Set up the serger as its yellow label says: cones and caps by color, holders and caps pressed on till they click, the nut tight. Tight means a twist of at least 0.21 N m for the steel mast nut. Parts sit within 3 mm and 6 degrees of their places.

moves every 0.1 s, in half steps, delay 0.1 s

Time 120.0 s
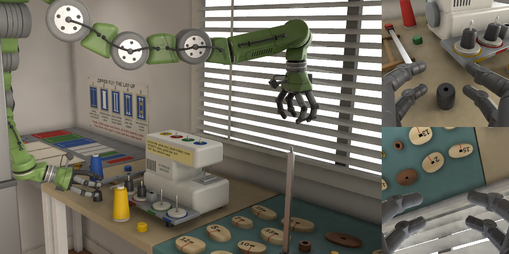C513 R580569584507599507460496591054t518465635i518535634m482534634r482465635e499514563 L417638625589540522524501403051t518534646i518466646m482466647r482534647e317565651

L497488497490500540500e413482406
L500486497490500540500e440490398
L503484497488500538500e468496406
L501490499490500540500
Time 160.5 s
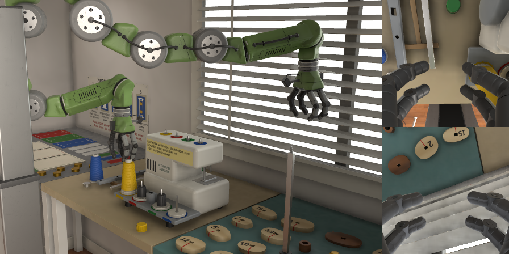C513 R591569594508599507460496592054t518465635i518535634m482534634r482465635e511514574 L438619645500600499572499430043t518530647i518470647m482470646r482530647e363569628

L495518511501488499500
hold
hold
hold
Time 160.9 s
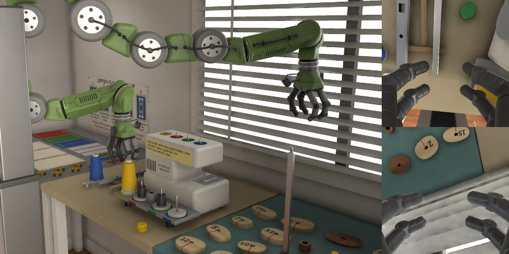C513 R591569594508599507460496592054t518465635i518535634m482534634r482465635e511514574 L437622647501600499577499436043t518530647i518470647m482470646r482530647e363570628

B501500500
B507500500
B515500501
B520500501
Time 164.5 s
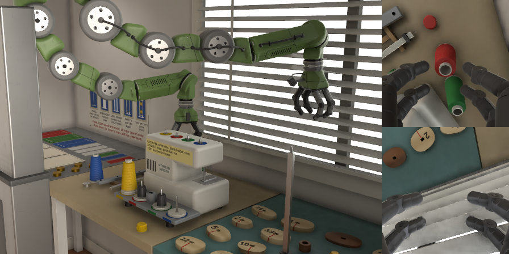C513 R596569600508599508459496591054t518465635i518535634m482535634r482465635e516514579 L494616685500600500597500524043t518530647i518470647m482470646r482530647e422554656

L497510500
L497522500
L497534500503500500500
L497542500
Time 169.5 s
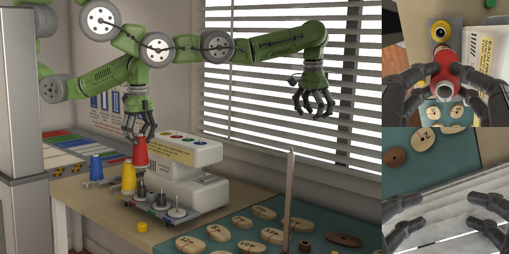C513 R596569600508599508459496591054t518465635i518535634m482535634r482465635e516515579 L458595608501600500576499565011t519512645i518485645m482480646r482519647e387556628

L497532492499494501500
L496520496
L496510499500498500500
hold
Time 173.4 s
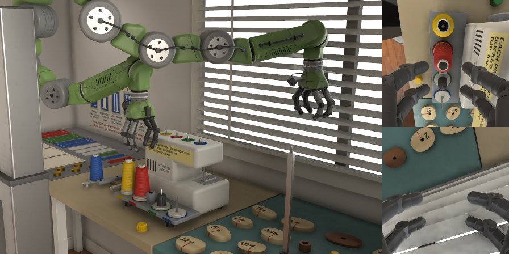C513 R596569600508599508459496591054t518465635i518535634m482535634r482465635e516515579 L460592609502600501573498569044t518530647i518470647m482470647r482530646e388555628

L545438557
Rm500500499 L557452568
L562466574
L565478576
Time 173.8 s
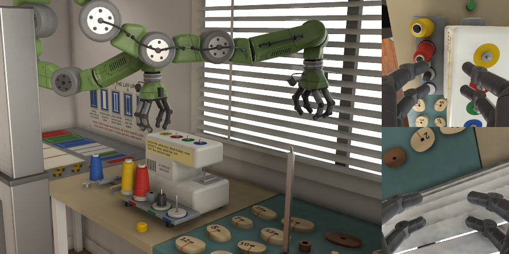C513 R596569600508599508459496591054t518465635i518535634m482534634r482465635e516515579 L472581623502600500573498569044t518530647i518470647m482470647r482530646e399545630

Rm500501500e503498500 L567486578500500500500e563464521
L567498578
Re500490500 L567508578
L565522576500500500500
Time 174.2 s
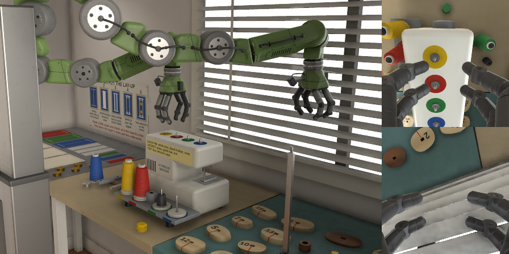C513 R596569600508599508459496591054t518465635i518535634m482534634r482465635e516515579 L487581640500600500573500568044t518530647i518470647m482470647r482530646e413539636

Rm500501501 L562534574
L557550568
L551562563
L542574551
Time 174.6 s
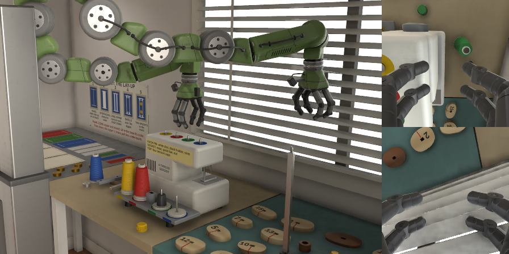C513 R596569600508599508459496591054t518465635i518535634m482535634r482465635e516514579 L500591655499600499573501568043t518530647i518470647m482470647r482530646e425540643

L533582543
L522582529
L513574518
L506562511
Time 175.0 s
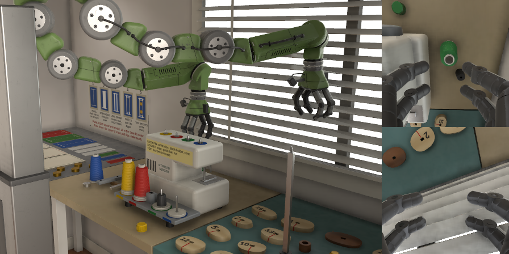C513 R596569600508599508459496591054t518465635i518535634m482535634r482465635e516515579 L506607662499600500573501568043t518530647i518470647m482470647r482530646e430543646

L502550504
L499534501
L497518500
L497508500
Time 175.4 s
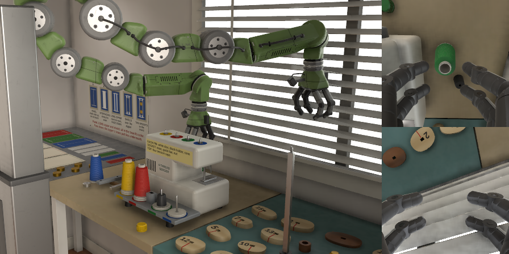C513 R596569600508599508459496591054t518465635i518535634m482535634r482465635e516514579 L507615663500600500573500568043t518530647i518470647m482470647r482530646e431545647

hold
L497500500
hold
L497502500
L496510499
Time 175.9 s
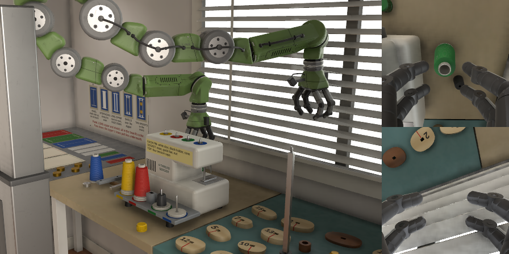C513 R596569600508599508459496591054t518465635i518535634m482535634r482465635e516514579 L507616663501600500573500568043t518530647i518470647m482470647r482530646e431545647

L494520500
L494534500
L496542502500500500500
L497540500
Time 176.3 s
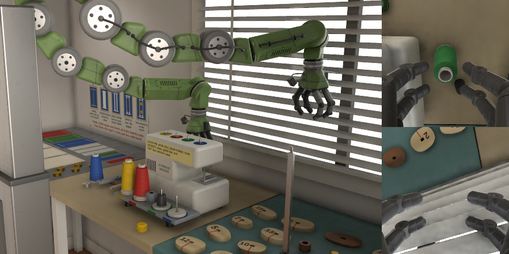C513 R596569600508599508459496591054t518465635i518535634m482535634r482465635e516514579 L507623663500600500573500568043t518530647i518470647m482470647r482530646e432546647

L497534500
L497524500
L497514500
Le504506501
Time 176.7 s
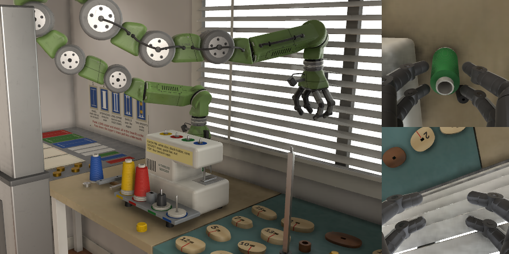C513 R596569600508599508459496591054t518465635i518535634m482535634r482465635e516514579 L507629663500600500573500568043t518530647i518470647m482470647r482530646e433546647

hold
hold
hold
hold
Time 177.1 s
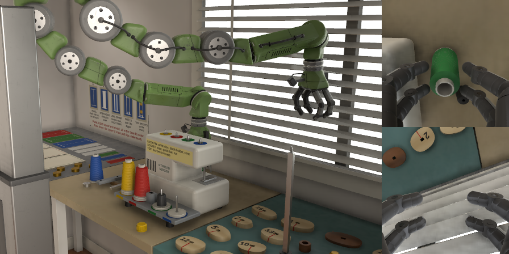C513 R596569600508599508459496591054t518465635i518535634m482535634r482465635e516515579 L507629663500600500573500568043t518530647i518470647m482470647r482530646e433547647

Rt500495504i500505504m500505504r500495504
Rt500483511i500517511m500517511r500483510
Rt500473512i500528513m500528512r500472512
Rt500469508i500532508m500534508r500468508
Rt500477502i500523502m500528502r500477502
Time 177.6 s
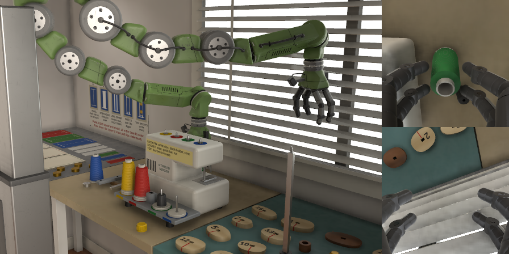C513 R596569599508599508459496591108t519438647i518562647m482555648r482438647e516515578 L507629663500600500573500568043t518530647i518470647m482470647r482530646e433547647

L496500502
Rm500518496
Rm500519494
Rm500522492r500499500
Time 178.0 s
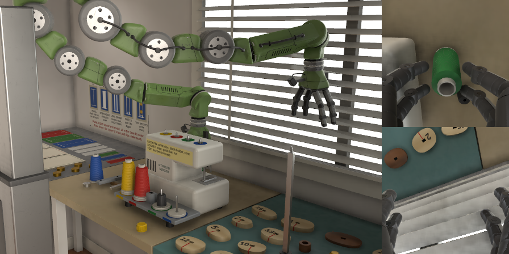C513 R596569598507599508459496591126t519426647i518574646m482561651r482427646e516514578 L507629663500600500573500568043t518530647i518470647m482470647r482530646e433548647

R496498510t500507499i500495500m500512494r500504500 Lt500496500i500504500m500504500r500496500
Rt500513500i500490500m500503495r500510500 L499500504t500490500i500509500m500510500r500491500
R493500513t500512500i500488500m500499496r500512500 L500502506t500488500i500512500m500512500r500488500
R486506517t500510500i500488500m500496497r500511500 L499504504t500488500i500512500m500512500r500488500
R475514523t500507500i500488500m500493498r500512500 Lt500494500i500505500m500501500r500495500
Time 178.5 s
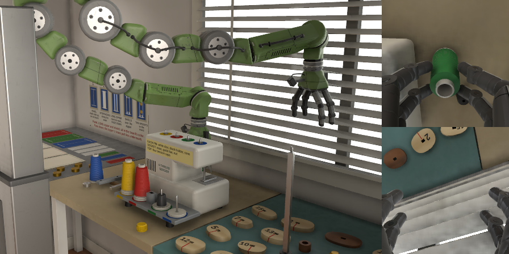C513 R595570600507599508458496591109t519438647i518563647m482556648r482437647e515516579 L507630664500600500573500568025t518520647i518479647m482479647r482521647e434547648

R461528535499500501500t500506500i500488500m500492499r500512500 Lt500498499m500503499
R450538543t500505500i500488500m500489500r500512500 L494502500t500493497i500511496m500513495r500490496
R437546551496500502500t500506500i500488500m500488500r500512500e459554525 L494502500t500487494i500520492m500522491r500482492
R428552555t500508500i500488500m500488500r500512500e455556526 Lt500483493i500524489m500526489r500477490
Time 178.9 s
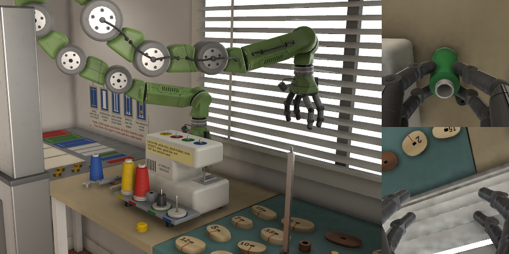C513 R587577608507600507458496591087t519446647i518549647m482545647r482451647e507527583 L507630664500600500573500569020t519517647i518481647m482480647r482518646e434547648

R425554558497498503500t500509500i500488500m500488500r500512500e455554526 Li500522490m500524490
R425558558t500509500i500488500m500488500r500512500e457552525 Lt499485494
R428556558499498501500t500509500i500488500m500488500r500512500e457548525 L496494499
R428556558497498503500t500508500i500488500m500489500r500512500e458540524 L496490499e504496501
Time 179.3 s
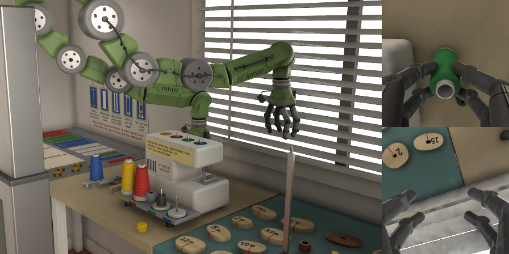C513 R572589621506600505457498590062t519457647i518535647m482531647r482465647e496540588 L507630664500600500573500568017t519516646i518483646m482482646r482518646e434546648

R428558558497498503500t500511500i500488500m500494500r500512500 L497482500e503500500
R429558560499498501500t500512500i500495500m500495500r500505500 L496472502500498500500
R428556558499498501500t500512500i500495500r500505500 L493456502
R428556558499498501500t500503499m500497499 L486446509500494500500
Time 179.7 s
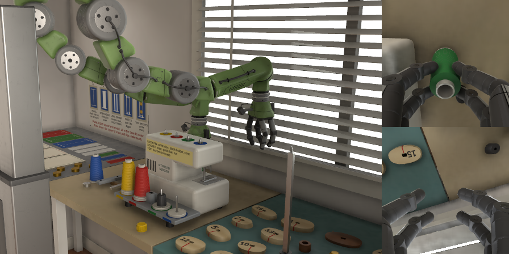C513 R557602633504600503456499590038t519470647i518524647m482523647r482476647e487548593 L507626664500600500572500569017t519516646i518483646m482482646r482518646e432547647

R428560558499498504500t500503499i500491498m500493498r500509498 L471444525500484500500
R429562557t500504500i500499500m500500499r500501500 L454452542499474501500
R433564555499498501500t500503499i500498499m500498499r500503499 L438466557499462501500
R439564549499496501500t500500501i500503501m500503501r500497501 L421480565501454501500
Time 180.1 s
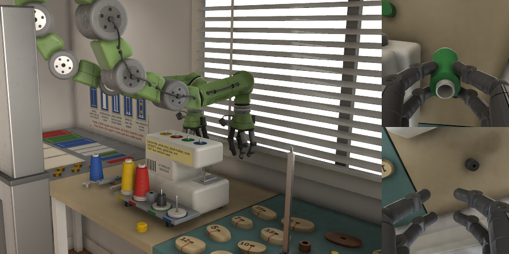C513 R542616646502600501455500589028t519475646i518519646m482519646r482481646e479554597 L500615670500600499561500579017t519516646i518483646m482482646r482518646e423551650

R449560542499498501500t500503500 L408490570501448501500
R457556533i500497499m500497499r500503499 L404498569499446501500
R469548523500498500500t500501500i500501500m500501500r500499500 L402502567499446501500
R479538513t500501500 L407504563500448503500
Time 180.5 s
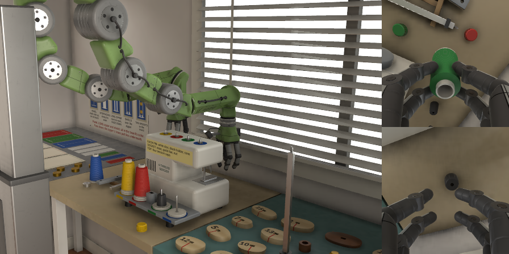C513 R532629655501600500454501589025t519478646i518519646m482519646r482481646e476556601 L481613685501600499527501596017t519516646i518483646m482482646r482518646e409558653

R487526507m500503501e500502506 L416504556500454503500e452510510
R493516502501500501500 L427504547501460501500
L441502535501468501500
R499498499 L455502526501476501500
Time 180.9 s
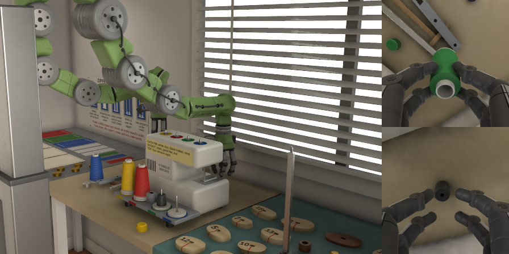C513 R530635657500600500453500588027t519478646i518521646m482521646r482479646e477557602 L464614697500600500495500600017t519516646i518483646m482482646r482518646e399561654

L471500519501484501500
L482500510500492503500
L492500503499496501500
L497498500500498500500
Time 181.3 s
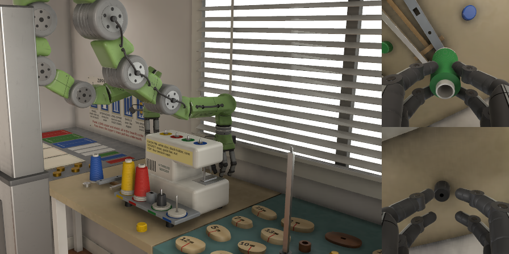C513 R530635657500600500453500588027t519478646i518521646m482521646r482479646e476557602 L458615700499600500484500599017t519516646i518483646m482482646r482518646e397561654

hold
hold
hold
hold
R500498497 L500498497
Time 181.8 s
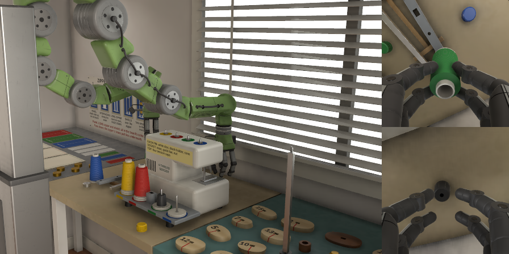C513 R530635657500600500453500588027t519478646i518521646m482521646r482479646e476557602 L458615700500600500484500599017t519516646i518483646m482482646r482518646e397561654

R503500497
hold
hold
hold
R494508492
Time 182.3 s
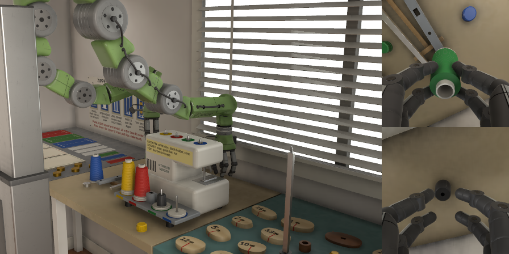C513 R530635656500600500453500588027t519478646i518521646m482521646r482479646e477557602 L459615700500600500484500599017t519516646i518483646m482482646r482518646e397561654

R490522487500498500500
R493534490
R497536494
R499528499
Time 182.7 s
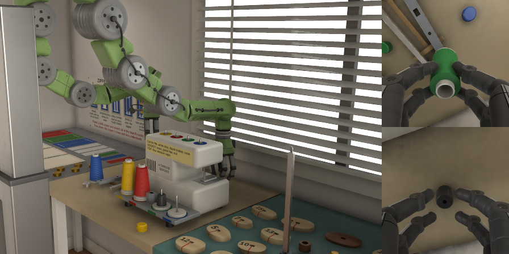C513 R529641655500600500452500588027t519478646i518521646m482521646r482479646e477558602 L459615700500600500484500599017t519516646i518483646m482482646r482518646e397561654

R499518499 Li501521491m501523491r501478491
hold
R497500497 Li501521491m501523491r501478491
Li501521491m501523491r501478491
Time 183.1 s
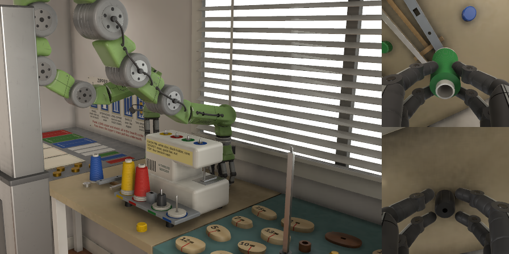C513 R529645655500600500453500588027t519478646i518521646m482521646r482479646e477557603 L459615700500600500484500599017t519516646i518483646m482482646r482518646e397561654

Li501521491m501523491r501478491
R499498499t500503500i500498500m500498500r500502500 Li501521491m501523491r501478491
R499502499t500505500i500496500m500495500r500505500 Li501521491m501523491r501478491
R499504499 Li501521491m501523491r501478491
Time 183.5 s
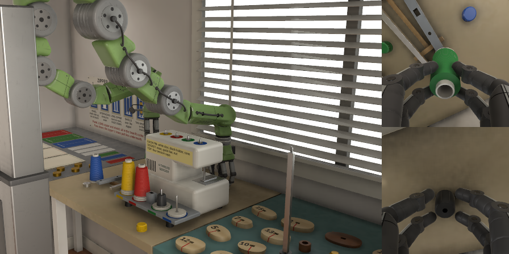C513 R529645655500600500452500588025t519480646i518520646m482521646r482479646e478557603 L459615700500600500484500599017t519516646i518483646m482482646r482518646e397561654

R499502499t500505500i500496500m500495500r500505500 Li501521491m501523491r501478491
R499500499t500505500i500496500m500495500r500505500 Li501521491m501523491r501478491
R497500497t500505500i500496500m500495500r500505500 Li501521491m501523490r501478491
R497500497t500505500i500496500m500495500r500505500 Li502521491m502523490r502478491
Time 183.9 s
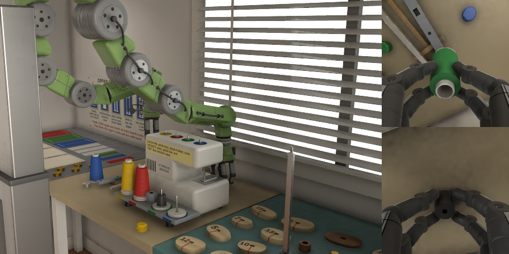C513 R530646655500600500453500588013t519486646i518516646m482515646r482485646e478557603 L459615700500600500484500599017t519516646i518483646m482482646r482518646e397561654

Ri500496500m500496500r500504500 Li502521491m502523490r502478491
Ri500496500m500497500 Li502521491m502523490r502478491
Rt500503498i500496498m500495498r500504498 Li502521491m502523490r502478491
Rt500506497i500491496m500490496r500509496 Li502521491m502523490r502478490
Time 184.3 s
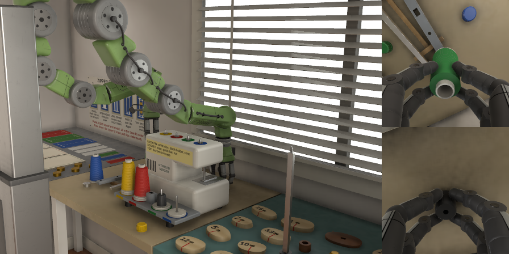C513 R529646655500600500453500588006t519490647i518512647m482511647r482489647e478557603 L459615700500600500484500599017t519516646i518483646m482482646r482518646e397561654

R499494499t500511495i500486493m500485493r500515493 Li502521491m502523490r502478490
R499488499i500487495 Li502521491m502523490r502478491
R497482497 Li502521491m502523490r502478491
R497476497 Li502521491m502523490r502478491
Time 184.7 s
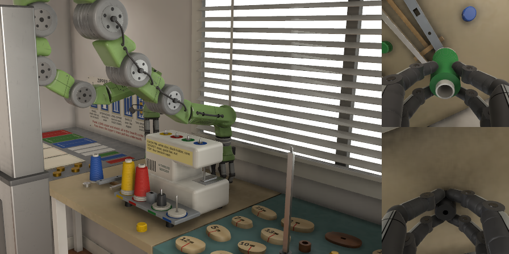C513 R530644655500600500452500588000t519493645i518509645m482508645r482492645e477557602 L459615700500600500484500599017t519516646i518483646m482482646r482518646e397561654

R498464496t499507497 Li502521491m502523490r502478491
R503452491500502500500 Li502521491m502523490r502478491
R515442478500504500500 Li502521491m502523490r502478490
R527438463500506500500 Li502521491m502523490r502478490
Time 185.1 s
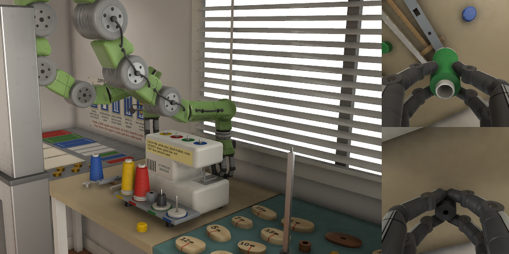C513 R530636654500600500453500588000t519493645i518509645m482508645r482492645e476558599 L459615700500600500484500599017t519516646i518483646m482482646r482518646e397561654

R543446441499508501500 Li502521491m502523490r502478491
R554458427499510501500 Li502521491m502523490r502478491
R560468419499512501500 Li502521491m502523490r502478491
R562474415499512501500 Li502521491m502523490r502478491
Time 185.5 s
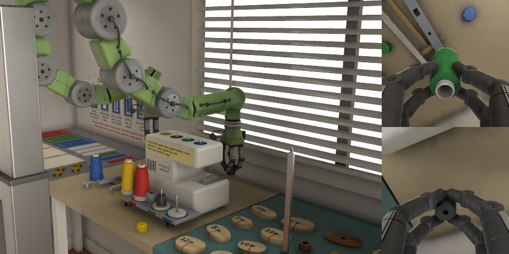C513 R540626641500600500459500591000t519493645i518509645m482508645r482492645e480558593 L459615700500600500484500599017t519516646i518483646m482482646r482518646e397561654

R558480414499512501500 Li502521491m502523490r502478491
R553484413499512499500 Li502521491m502523490r502478490
R542488418499510499500 Li502521491m502523490r502478490
R530494426499508499500 Li502521491m502523490r502478491
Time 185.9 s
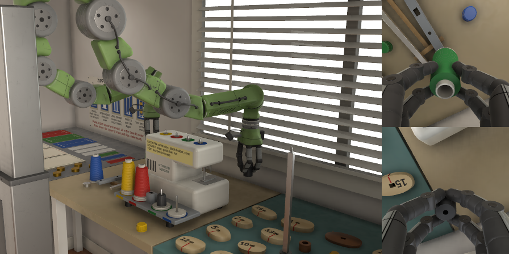C513 R553622622499600500468500595000t519493645i518509645m482508645r482492645e485556586 L459615700500600500484500599017t519516646i518483646m482482646r482518646e397561654

R518498437499508499500 Li502521491m502523490r502478491
R512500450500506497500 Li502521491m502523490r502478491
R506500467500504497500 Li502521491m502523490r502478491
R501500482 Li502521491m502523490r502478491
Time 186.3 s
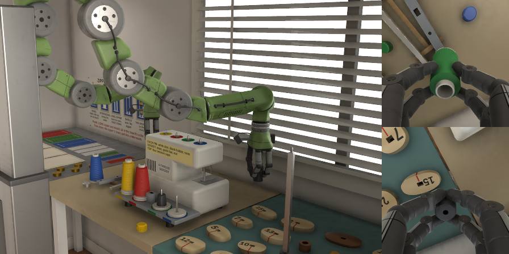C513 R558622610500600500472500596000t519493645i518509645m482508645r482492645e485558581 L459615700500600500484500599017t519516646i518483646m482482646r482518646e397561654

Li502521491m502523490r502478490
R497498497 Li502521491m502523490r502478490
Li502521491m502523490r502478491
Li502521491m502523490r502478491
Lt498486494i502521491m502523490r502478491
Li502521491m502523490r502478491
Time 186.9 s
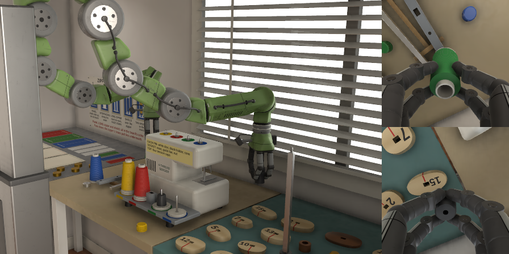C513 R558622608501600500473500596000t519493645i518509645m482508645r482492645e485558580 L459615700500600500484500599017t519516646i518483646m482482646r482518646e397561654

R497498500 Li502521491m502523490r502478491
Li502521491m502523490r502478490
Li502521491m502523490r502478490
Li502521491m502523490r502478491
R497498500 Li502521491m502523490r502478491
Li502521491m502523490r502478491
Li502521491m502523490r502478490 B497499500
Li502521491m502523490r502478490 B489496500
